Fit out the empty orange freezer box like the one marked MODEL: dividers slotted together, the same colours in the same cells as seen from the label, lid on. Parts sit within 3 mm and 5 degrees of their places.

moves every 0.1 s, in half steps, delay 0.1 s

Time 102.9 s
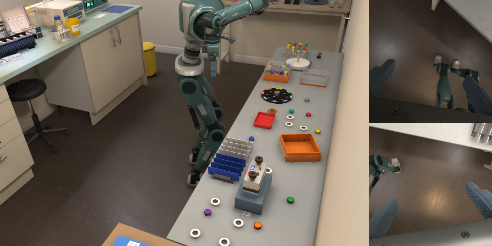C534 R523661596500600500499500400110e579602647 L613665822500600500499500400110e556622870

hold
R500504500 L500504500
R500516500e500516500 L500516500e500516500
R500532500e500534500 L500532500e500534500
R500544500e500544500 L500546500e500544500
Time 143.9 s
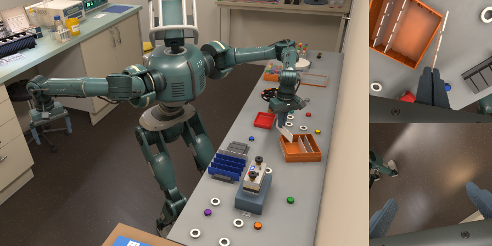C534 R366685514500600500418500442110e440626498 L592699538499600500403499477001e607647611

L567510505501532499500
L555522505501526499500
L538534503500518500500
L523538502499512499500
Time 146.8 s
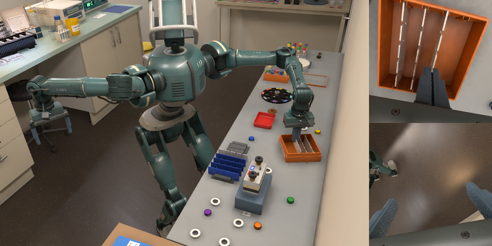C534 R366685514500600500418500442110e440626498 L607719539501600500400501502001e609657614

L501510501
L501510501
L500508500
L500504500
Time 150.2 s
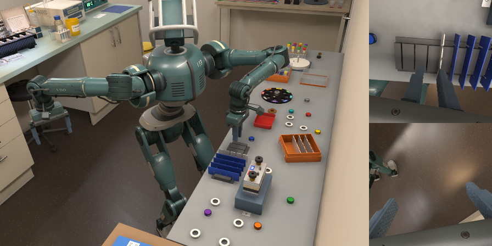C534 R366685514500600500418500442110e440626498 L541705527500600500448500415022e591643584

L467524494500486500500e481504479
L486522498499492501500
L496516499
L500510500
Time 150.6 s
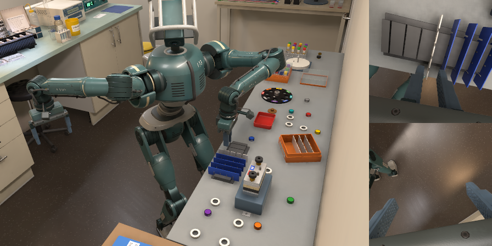C534 R366685514500600500418500442110e440626498 L533709526500600500458500409022e586644578

hold
hold
L500506500
L500514500
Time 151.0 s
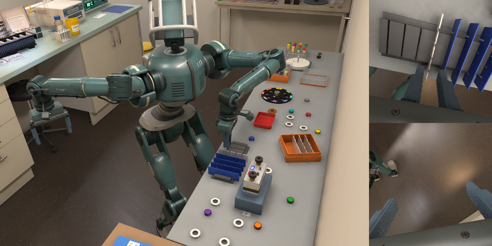C534 R366685514500600500418500442110e440626498 L533711526500600500459499409022e586644578

L500526503
L500534503
L500538500
L500536500
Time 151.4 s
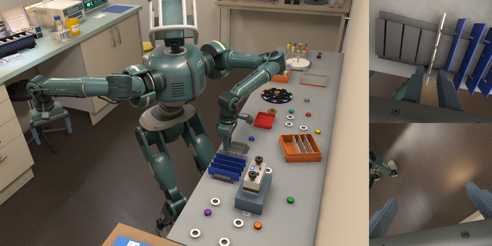C534 R366685514500600500418500442110e440626498 L534716526500600500459500409022e587647578

L500526500
L500514500
L500506500
hold
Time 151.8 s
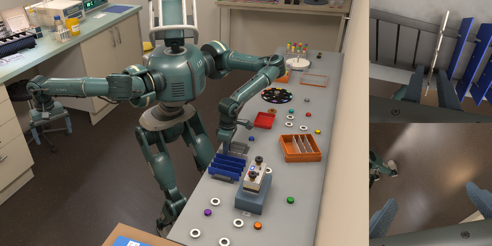C534 R366685514500600500418500442110e440626498 L533722526500600500458500409022e587650577

hold
L500500500500500500478
hold
hold
hold
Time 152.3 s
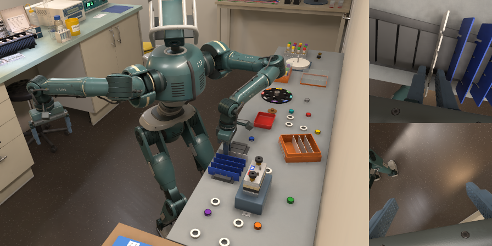C534 R366685514500600500418500442110e440626498 L533722526500600499459499409012e587651577

hold
hold
L500498500
L500490500
L500478500
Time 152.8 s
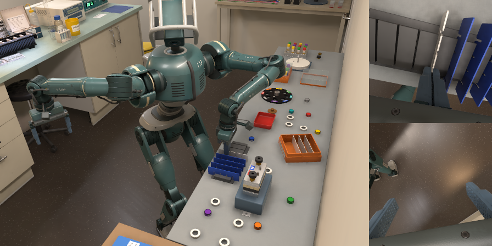C534 R366685514500600500418500442110e440626498 L533722526500600499458499409001e587651577

L500460500
L500444500e499468507
L503432500500502500500e499462510
L507428501500504500500e500462514
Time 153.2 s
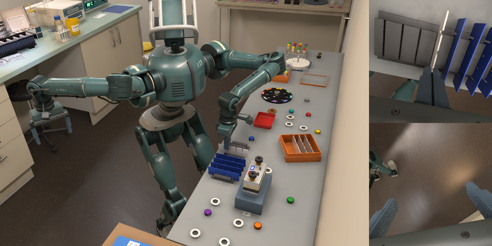C534 R366685514500600500418500442110e440626498 L534714526500600499459499409001e587646578

L520440505501510501500
L536456506501516501500
L553476508500524500500
L563490512500532500500
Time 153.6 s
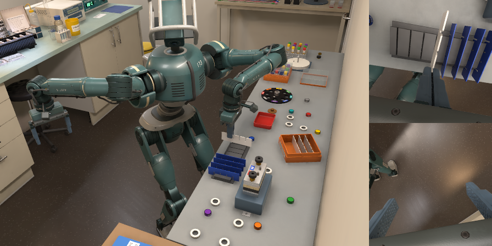C534 R366685514500600500418500442110e440626498 L538701527499600500452499412001e589640583

L568498515500536500500
L571502515500536500500
L573502513500536500500
L573500513501536499500e527506542
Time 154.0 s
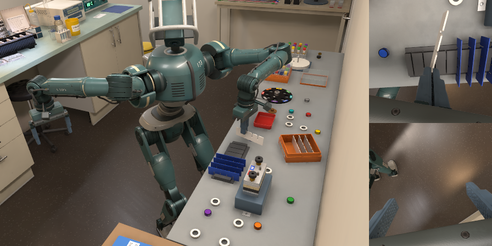C534 R366685514500600500418500442110e440626498 L553699530499600500431499428001e597643591

L573500513500534500500e524502542
L571500515500534500500
L571500515500536500500
L571500512501536499500
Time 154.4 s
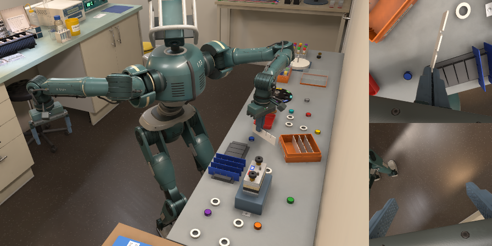C534 R366685514500600500418500442110e440626498 L569699533499600500414499448001e602645601

L571500512501536499500
L571500515500536500500
L571500515500536500500
L570502513500536500500
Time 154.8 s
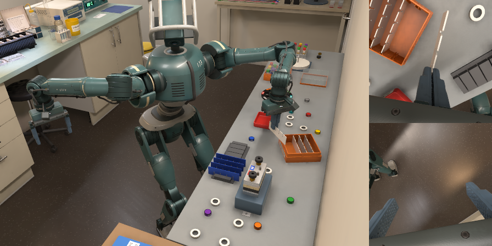C534 R366685514500600500418500442110e440626498 L584699536500600501404500473001e606648608

L563510512500532500500
L554520510499526499500e506506520
L537532507499518499500
L521538504500512500500
